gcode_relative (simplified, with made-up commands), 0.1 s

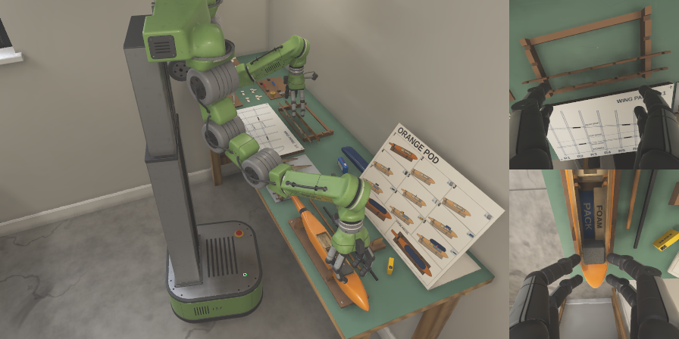R 391 -637 86, 6 -20 -98, 97 22 1, 37, tips 18 -27 146, 18 27 147, -18 26 147, -18 -26 147. L 418 189 103, 0 0 -100, 0 -100 0, 126, tips 18 74 147, 18 -74 147, -18 -74 147, -18 74 147. Base. Camera 68 -1234 998, 9 75 -65, 99 -14 -2

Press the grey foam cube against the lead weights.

T1 G91 G1 X-6.4 Y-1.0 Z2.6 A0.0 B0.0 C0.0 S37.8
